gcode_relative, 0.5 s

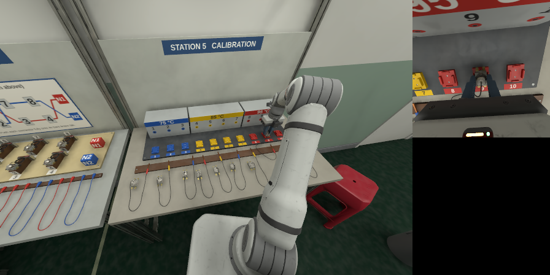R 649 -164 43, 0 0 -100, 26 -96 0, 25. Base. Head 5 46. Camera 3 157 637, 69 6 -72, 9 -100 0

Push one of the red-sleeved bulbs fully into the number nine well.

G91 G1 X-0.7 Y-0.2 Z3.6 A0.2 B0.0 C0.0 S35.7
